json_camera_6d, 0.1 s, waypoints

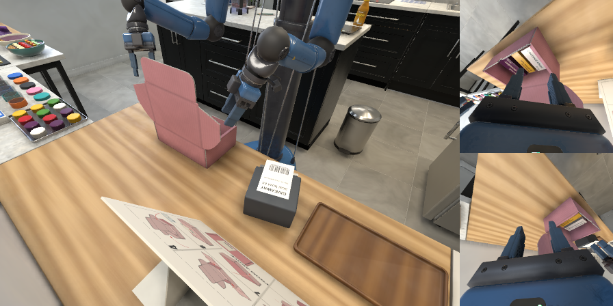R -303 -288 775, 7 96 26, 98 -11 14, 50. L -4 -110 641, -47 63 62, 14 75 -65, 50. Base. Camera 1293, 2 -74 -68
{"right": {"position": [-0.303, -0.288, 0.775], "rotation": [-0.163, -0.248, 0.955, 0.984, -0.113, 0.138], "gripper": 0.050}, "left": {"position": [-0.004, -0.110, 0.641], "rotation": [0.873, 0.213, 0.438, 0.143, 0.747, -0.649], "gripper": 0.050}, "base": [0.000, 0.000, 0.000]}

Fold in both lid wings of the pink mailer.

{"right": {"position": [-0.313, -0.255, 0.738], "rotation": [-0.420, -0.196, 0.886, 0.884, -0.311, 0.350], "gripper": 0.050}, "left": {"position": [0.016, -0.076, 0.604], "rotation": [0.833, 0.449, 0.322, -0.137, 0.733, -0.666], "gripper": 0.050}, "base": [0.001, 0.001, 0.000]}
